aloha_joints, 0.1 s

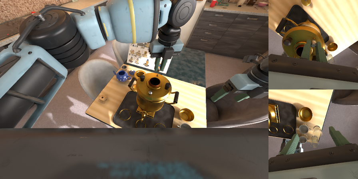R joints 127 85 -98 131 -82 97 -134, 331 -384 1052, 0 -1 -100, 0 -100 1, 88. L joints 120 -9 -87 65 99 -96 80, 470 -116 1096, 0 1 -100, 11 -99 -1, 16. Torso joints 468. Base. Head 0 54. Camera 146 -1 1376, 58 0 -81, 0 -100 0
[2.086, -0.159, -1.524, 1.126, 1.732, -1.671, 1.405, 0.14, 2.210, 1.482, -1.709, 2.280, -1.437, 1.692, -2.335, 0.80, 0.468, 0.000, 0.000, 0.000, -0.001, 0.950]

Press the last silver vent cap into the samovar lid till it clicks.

[2.059, -0.164, -1.538, 1.131, 1.708, -1.644, 1.411, 0.00, 2.210, 1.483, -1.709, 2.280, -1.437, 1.691, -2.337, 0.80, 0.468, 0.000, 0.000, 0.000, -0.001, 0.950]
